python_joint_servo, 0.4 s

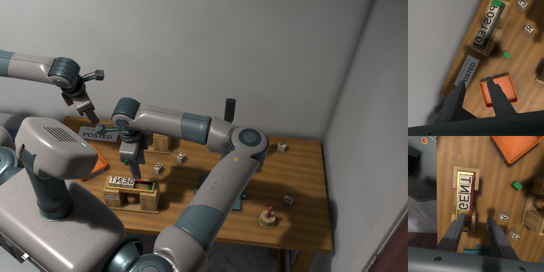R joints 93 -1 -87 113 -91 94 -4, 417 122 153, 9 -1 -100, 88 47 8, 46. L joints 103 72 -89 141 -97 94 -138, 462 364 208, 33 10 -94, -39 -89 -23, 46. Torso joints 660. Base. Camera -225 -532 1290, 57 37 -73, 59 -81 5
right.servo_j([1.620, -0.015, -1.513, 1.972, -1.588, 1.648, -0.075])
right.gripper.move(0.046)
left.servo_j([1.801, 1.262, -1.546, 2.463, -1.690, 1.639, -2.404])
left.gripper.move(0.046)
torso.move(0.660)
base.move(0.000, 0.000, 0.000)

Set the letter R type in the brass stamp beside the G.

right.servo_j([1.443, 0.189, -1.465, 1.837, -1.725, 1.408, -0.181])
left.servo_j([1.800, 1.264, -1.546, 2.463, -1.690, 1.638, -2.407])
